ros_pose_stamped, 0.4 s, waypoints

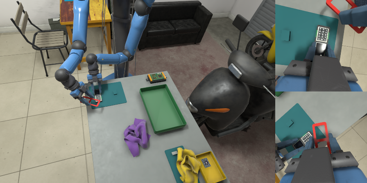R 647 59 898, -3 58 -82, 100 5 0, 50. L 530 47 846, 47 28 -84, 54 -84 2, 36. Base. Camera 1146 443 1741, -62 -11 -78, -28 96 8
right_pose: {position: {x: 0.6465, y: 0.0586, z: 0.8979}, orientation: {x: -0.658, y: -0.689, z: -0.208, w: 0.221}}
right_gripper: {position: 0.0503}
left_pose: {position: {x: 0.5304, y: 0.0475, z: 0.8460}, orientation: {x: -0.919, y: -0.271, z: -0.277, w: 0.073}}
left_gripper: {position: 0.0360}
base: {forward: 0.0000, left: 0.0000, turn_left: 0.000}

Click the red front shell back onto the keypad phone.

right_pose: {position: {x: 0.6469, y: 0.0587, z: 0.8977}, orientation: {x: -0.659, y: -0.688, z: -0.209, w: 0.221}}
right_gripper: {position: 0.0406}
left_pose: {position: {x: 0.5303, y: 0.0472, z: 0.8451}, orientation: {x: -0.919, y: -0.270, z: -0.276, w: 0.074}}
left_gripper: {position: 0.0470}
base: {forward: 0.0000, left: -0.0005, turn_left: 0.001}
